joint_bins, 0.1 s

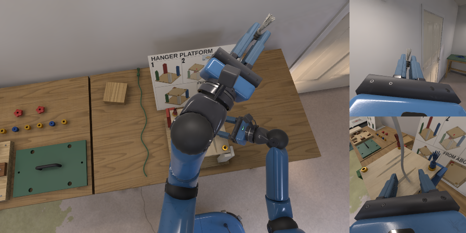R joints 3 16 104 50 -80 131, 621 -77 1061, 50 72 -47, 82 -57 0, 56. L joints -17 61 111 27 -73 161, 637 -60 1587, 71 -68 17, -63 -73 -26, 14. Torso joints 717. Base. Camera 378 134 1940, 33 -4 -94, -15 -99 -1

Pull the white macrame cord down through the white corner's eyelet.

126 129 127 127 129 129 152 128 128 128 128 128 128 29 128 128 128 128
